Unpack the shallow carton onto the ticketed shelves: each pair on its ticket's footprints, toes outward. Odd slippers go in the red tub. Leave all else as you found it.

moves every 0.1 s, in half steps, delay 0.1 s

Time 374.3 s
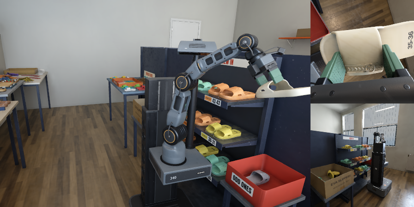C516 R619531450547581464510455411070e542539510

hold
R500500500
hold
hold
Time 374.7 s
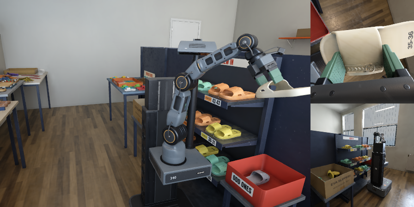C516 R619531449547581464510455411070e542539510

hold
B500500500 E505500
E521500
E548500
E579500
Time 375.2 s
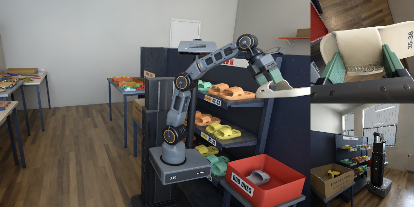C516 R619531449547581464510455411070e542539510

E609500
E633500
E651500
E661500
